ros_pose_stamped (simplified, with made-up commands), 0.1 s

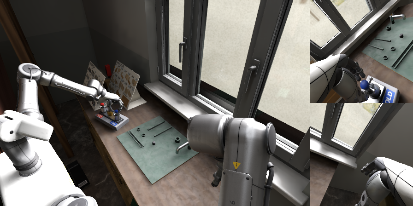R 455 -482 1224, 0 1 -100, 88 -48 0, 104, tips 9 -10 133, 25 112 135, 7 113 135, -11 113 131. L 604 406 915, -1 0 -100, -90 44 1, 34, tips 14 -26 134, 25 -76 135, 7 -76 135, -11 -43 71. Base. Camera 101 -566 1690, 55 61 -57, 71 -70 -5
right_pose: {position: {x: 0.4545, y: -0.4816, z: 1.2239}, orientation: {x: -0.859, y: -0.512, z: -0.002, w: 0.003}}
right_gripper: {position: 0.1037}
right_thumb: {thumb_x: 0.0088, thumb_y: -0.0100, thumb_z: 0.1331}
right_index: {index_x: 0.0249, index_y: 0.1122, index_z: 0.1349}
right_middle: {middle_x: 0.0065, middle_y: 0.1127, middle_z: 0.1353}
right_ring: {ring_x: -0.0114, ring_y: 0.1131, ring_z: 0.1313}
left_pose: {position: {x: 0.6040, y: 0.4058, z: 0.9151}, orientation: {x: 0.530, y: -0.848, z: -0.003, w: 0.004}}
left_gripper: {position: 0.0339}
left_thumb: {thumb_x: 0.0144, thumb_y: -0.0256, thumb_z: 0.1344}
left_index: {index_x: 0.0254, index_y: -0.0758, index_z: 0.1353}
left_middle: {middle_x: 0.0070, middle_y: -0.0756, middle_z: 0.1351}
left_ring: {ring_x: -0.0107, ring_y: -0.0431, ring_z: 0.0713}
base: {forward: 0.0000, left: 0.0000, turn_left: 0.000}

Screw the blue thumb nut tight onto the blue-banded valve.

right_pose: {position: {x: 0.4544, y: -0.4806, z: 1.2240}, orientation: {x: -0.859, y: -0.512, z: -0.003, w: 0.003}}
left_pose: {position: {x: 0.6032, y: 0.4046, z: 0.9138}, orientation: {x: 0.627, y: -0.779, z: -0.003, w: 0.004}}
left_gripper: {position: 0.0338}
left_thumb: {thumb_x: 0.0144, thumb_y: -0.0251, thumb_z: 0.1344}
left_index: {index_x: 0.0254, index_y: -0.0760, index_z: 0.1352}
left_middle: {middle_x: 0.0070, middle_y: -0.0764, middle_z: 0.1348}
left_ring: {ring_x: -0.0107, ring_y: -0.0433, ring_z: 0.0710}
base: {forward: -0.0001, left: 0.0000, turn_left: 0.000}
